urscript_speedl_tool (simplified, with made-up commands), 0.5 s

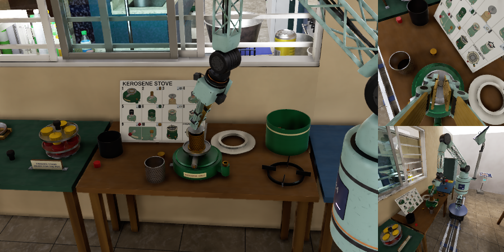R -10 822 1456, -33 90 30, 67 0 74, 13. Base. Camera 1041, -2 50 87, 100 5 0

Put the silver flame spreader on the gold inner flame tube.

speedl(in_tool([-0.010, 0.000, 0.021, 0.00, 0.00, 0.00]), a=5)
rq_move(241)
set_base([0.000, 0.000, 0.000])
